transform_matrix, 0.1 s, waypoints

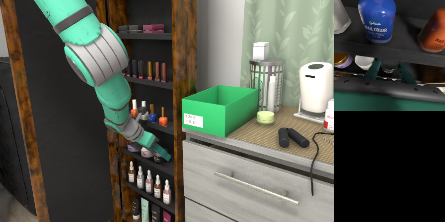R 622 96 420, 68 -4 -73, -6 -100 0, 57. Camera -110 -629 923, 70 65 -30, 67 -74 -4
matrix: 0.732 -0.055 0.679 0.622 -0.040 -0.998 -0.038 0.096 0.680 0.001 -0.733 0.420; gripper: 0.057

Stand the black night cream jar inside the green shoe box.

matrix: 0.733 -0.056 0.678 0.618 -0.041 -0.998 -0.039 0.096 0.679 0.001 -0.734 0.437; gripper: 0.047
